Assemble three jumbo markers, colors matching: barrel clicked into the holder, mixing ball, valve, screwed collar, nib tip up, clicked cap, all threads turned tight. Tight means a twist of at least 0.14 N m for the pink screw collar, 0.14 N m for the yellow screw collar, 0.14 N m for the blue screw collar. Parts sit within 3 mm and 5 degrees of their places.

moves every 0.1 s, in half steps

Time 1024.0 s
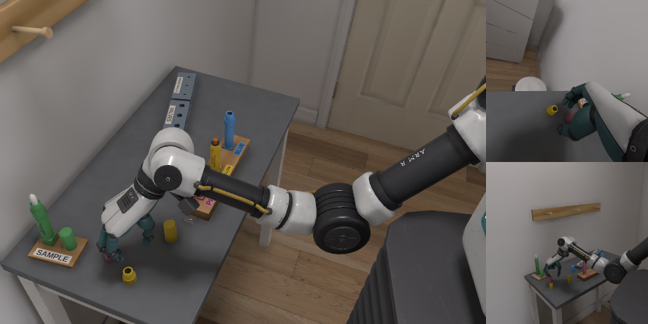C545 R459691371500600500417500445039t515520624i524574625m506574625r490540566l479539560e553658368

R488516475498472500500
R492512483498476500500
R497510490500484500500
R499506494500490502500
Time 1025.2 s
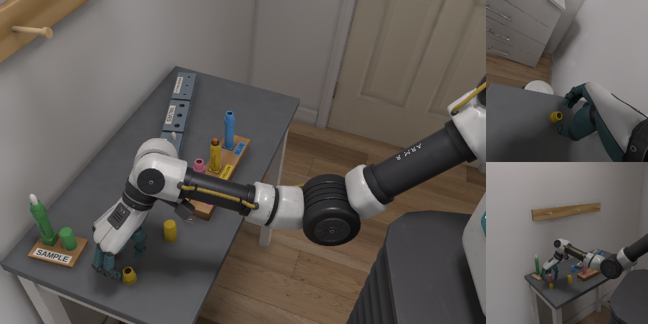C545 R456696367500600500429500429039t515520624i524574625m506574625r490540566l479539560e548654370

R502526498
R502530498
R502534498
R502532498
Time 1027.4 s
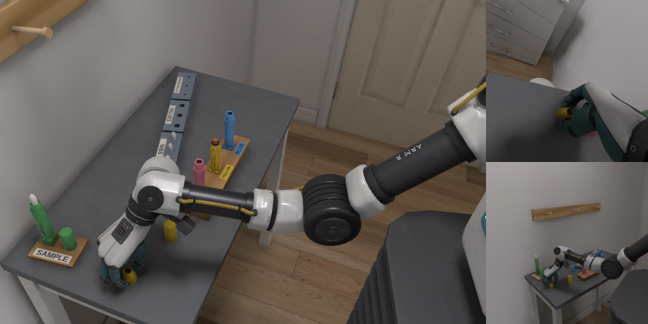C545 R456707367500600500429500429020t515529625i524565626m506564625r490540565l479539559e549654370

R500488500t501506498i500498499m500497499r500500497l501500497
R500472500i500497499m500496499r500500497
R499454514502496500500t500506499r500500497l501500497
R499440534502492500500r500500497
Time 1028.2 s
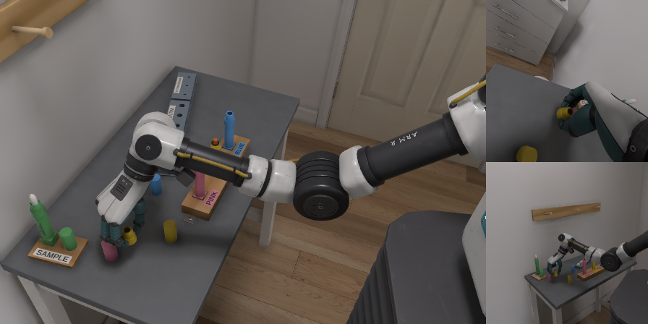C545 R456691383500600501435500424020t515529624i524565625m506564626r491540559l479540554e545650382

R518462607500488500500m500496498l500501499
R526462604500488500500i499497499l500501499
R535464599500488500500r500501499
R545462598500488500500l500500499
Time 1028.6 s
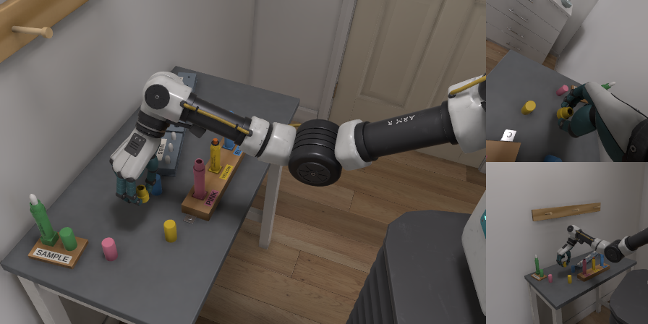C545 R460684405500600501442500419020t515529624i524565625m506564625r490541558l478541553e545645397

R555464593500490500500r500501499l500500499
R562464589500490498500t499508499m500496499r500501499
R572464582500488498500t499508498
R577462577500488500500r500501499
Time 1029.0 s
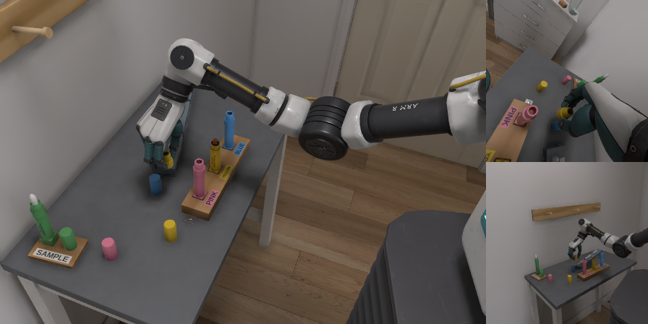C545 R472678423500600500448500415020t515529624i523565625m506564625r490542557l478541552e553643412

R583466569500488500500t500508498m500495498
R582468559500490500500l500501499
R577476547500490498500
R566482536500492498500
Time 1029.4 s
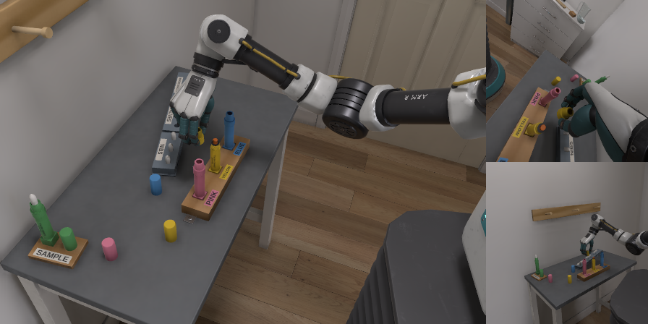C545 R488672436500600501455501411020t515529624i523565625m507564625r490543556l478542551e566642426

R548492524
R532500515500496500500
R519502506
R508500501
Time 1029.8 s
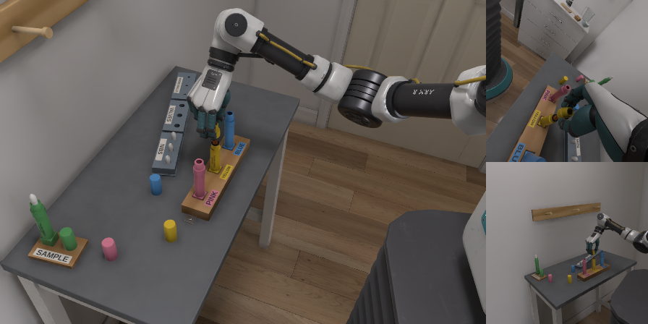C545 R495672440500600501457501409020t515529624i523565625m507564625r490543556l478542551e573641432

hold
hold
hold
R502498502
R501500506498500500500
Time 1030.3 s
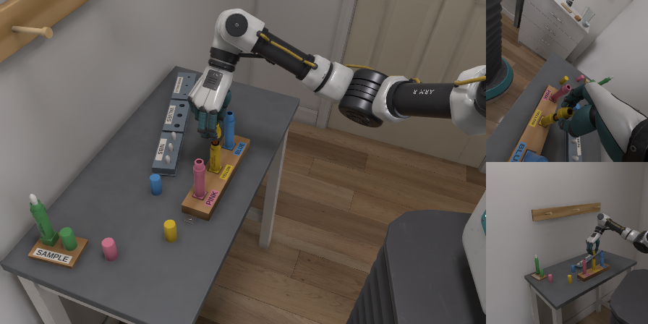C545 R496672440500600501457501410020t515529624i523565625m507564625r490543556l478542551e574640432

R501504506
R502508502
R502512498
R502514496
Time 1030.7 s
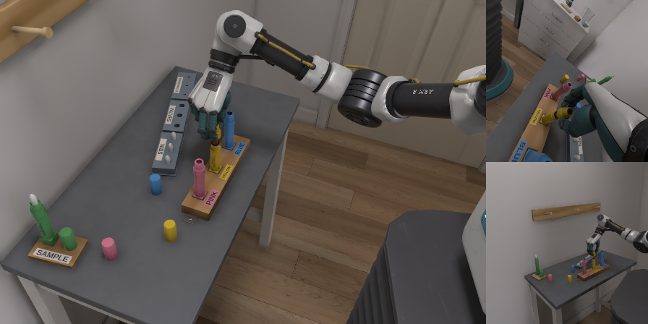C545 R495674441500600500457500410020t515529624i523565625m507564625r490543556l478542551e573641432

R502514496
R502516498
R502516498
R504516498t501508498
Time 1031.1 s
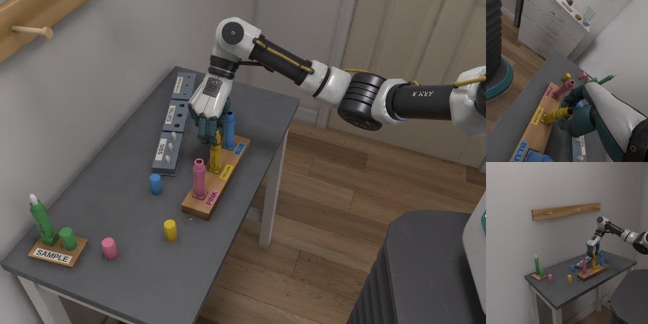C545 R495678441500600500457500410020t515529624i523565625m507564625r490543556l478542551e573642431

R504510498
R502506498
R502502500
R502502500
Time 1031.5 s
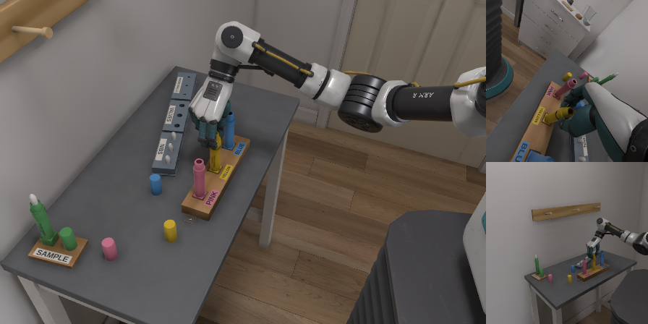C545 R496680441500600500458500409020t515530624i524565625m507564625r490543556l478542551e573643430

hold
hold
hold
hold
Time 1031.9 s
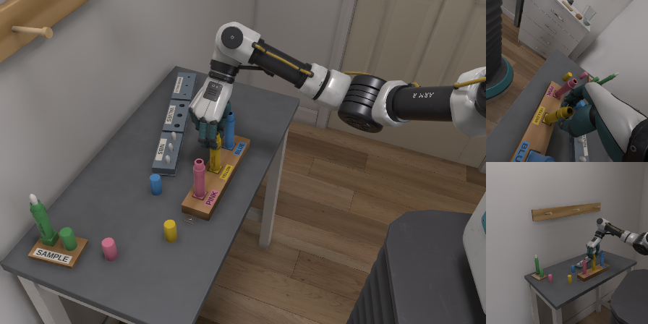C545 R496680441500600500458500409020t515530624i524565625m507564625r490543556l478542551e573643430

hold
R502498500502532500500t500510497i500495499m499494498
R502498500502564500500
R504498500500588500500
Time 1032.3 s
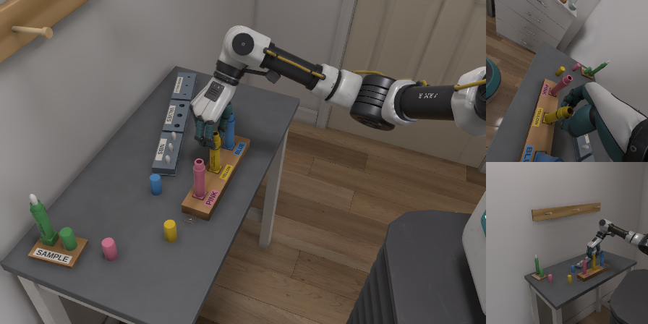C545 R495680441500600500435501424019t515530624i524565625m506564625r490543556l478542551e580643433

R504498498500594500500
R504498496500596500500
R501498494500596502500
R502498496500598502500
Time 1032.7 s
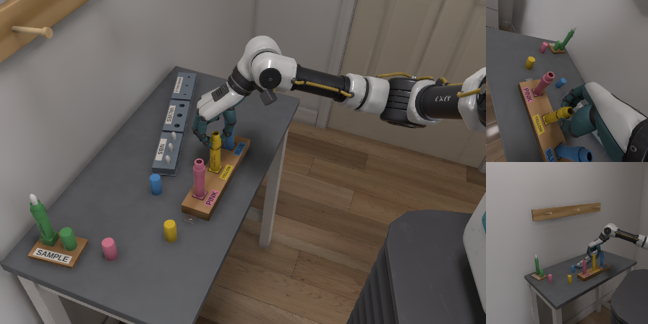C545 R496681441500600500402500480019t514530624i524565625m506563625r490543556l478542551e596645436

R501498494500604502500
R501498494500608500500
R501498494500616500500
R502498496500618500500
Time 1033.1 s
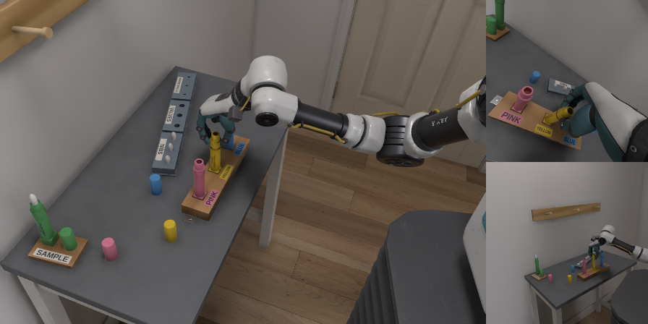C545 R496681440500600499415500552019t514530624i524565625m506564625r490543556l478542551e594659421

R502498496502618500500
R501498494502620498500
R499498494502620498500
R499498494500618498500t502510498i499495499
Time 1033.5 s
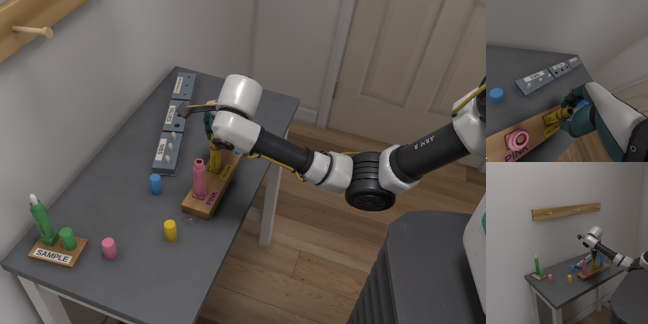C545 R496681440500600499480501598019t514530624i524564625m506564625r490543556l478542551e575666398

R501498494502600498500
R501498494502578498500
R502498496502548500500
hold
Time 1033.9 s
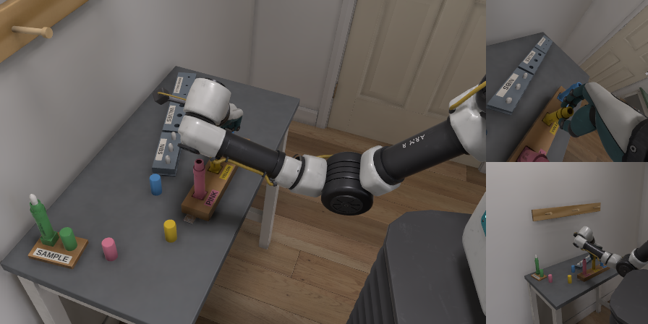C545 R496681440500600500526500597019t514530624i524564625m506564625r490543556l478542551e561661391

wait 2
Rt501505499i499497499m500497499
Rt499500500i500499500m500500501
Rt500498500i500502500m500502500
Rt500496500i500504500m500504500
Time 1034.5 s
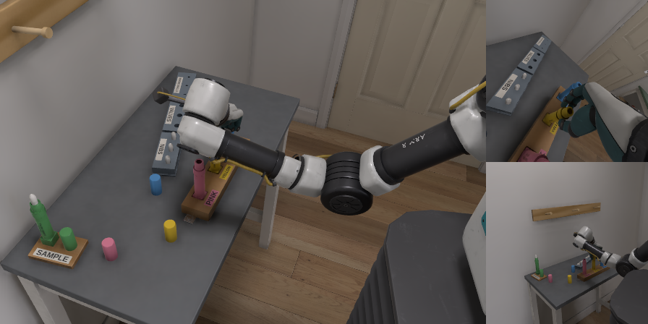C545 R496681440500600500526500597022t514528624i524566625m506565625r490543556l478542551e561661391

Rt500492500i500508500m500508500r500499502l500499501
R502496498t501493500i500508500r500500504l501498505
Ri500504500r500499504l500499503
Rr500498506l501498505
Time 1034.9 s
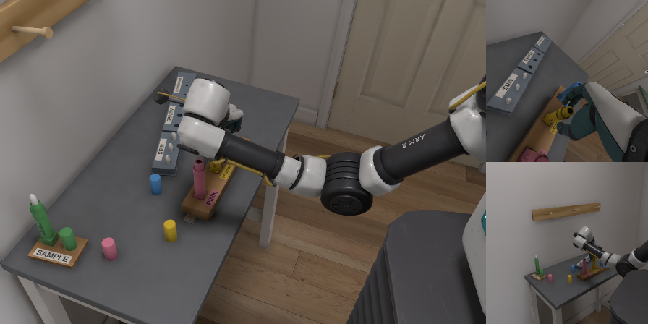C545 R496681440500600500526500597037t515521624i524573625m506572626r490542560l478541554e561661391

R502496498500484500500i499499500r500498505l500500503
R502496500500456500500r500499504
R502496500500426500500l500500502
R504494500500406500500r500500502
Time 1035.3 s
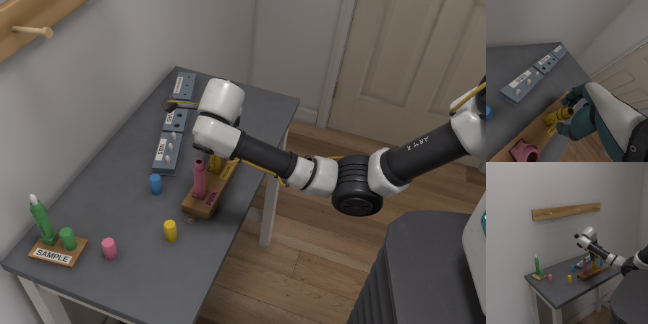C545 R496681440500600500491500600037t515521624i523572625m506572626r490540565l478540558e567664393

R504494500500394500500
R502494500500392502500l501500501
R500496500500390502500
R500496498498390500500
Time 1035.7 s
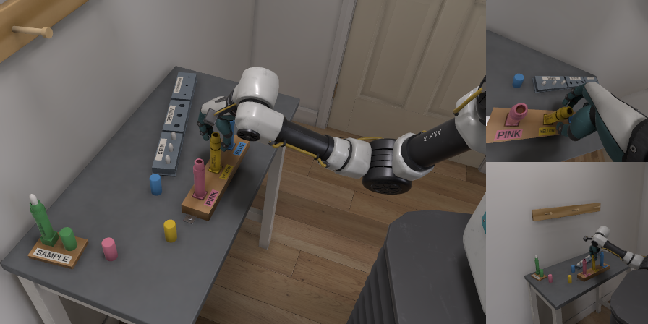C545 R496681440500600501432500573037t515521624i523572625m506573626r490540566l479540559e585665408

R500494498498390500500l500499501
R500494498498390500500
R502494498498394502500
R500496498498400502500
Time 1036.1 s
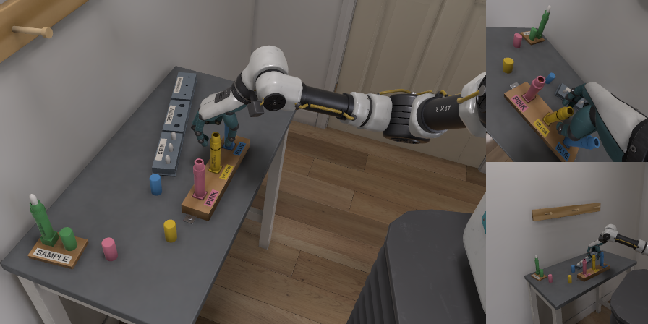C545 R496681440501600501400501498037t515521624i523572625m506573626r490540566l479539560e597651430

R500494500498404500500
R498494500498406500500
R498494500498404500500
R498496500498400500500
